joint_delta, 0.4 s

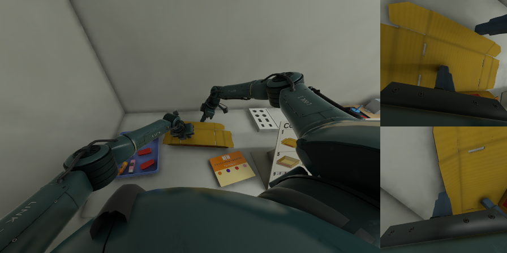R joints 81 41 -116 55 -58 50 -61, 577 -327 29, 14 27 -95, -88 47 1, 0. L joints 65 -18 -97 37 -98 44 28, 510 -208 17, 16 -45 -88, -47 -82 33, 0. Torso joints 445. Base. Head -24 47. Camera 100 -31 573, 62 -28 -73, -41 -91 0

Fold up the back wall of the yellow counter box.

R549536456602481475559500 L487485502466506495474500 B500500500 E501500
